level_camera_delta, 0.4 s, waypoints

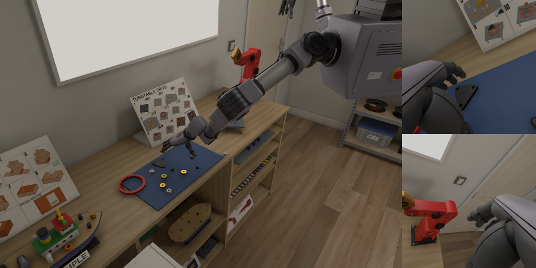R 462 247 1570, 0 100 0, -18 0 98, 96, tips 15 -12 123, 26 105 124, 5 106 125, -16 106 122, -40 102 103. L -102 806 1068, -1 100 0, 93 1 -36, 96, tips 15 30 114, 28 -122 114, 5 -124 114, -18 -123 111, -43 -118 91. Base. Camera 891, 0 54 84, 100 0 0

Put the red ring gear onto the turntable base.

R500500500 L430516404500470501500t500500500i500499499r499500500l500500500 B500499500
